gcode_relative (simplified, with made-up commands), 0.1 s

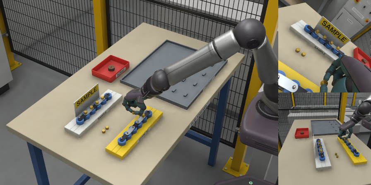R 555 268 65, 0 0 -100, 100 -8 0, 2, tips 18 34 106, 18 58 108, 6 44 64, -10 42 58, -22 41 52. Camera -27 1287 1125, 37 -68 -63, -88 -48 0

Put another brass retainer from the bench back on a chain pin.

G91 G1 X-5.1 Y1.2 Z-0.6 A0.0 B0.0 C0.0 S0.5
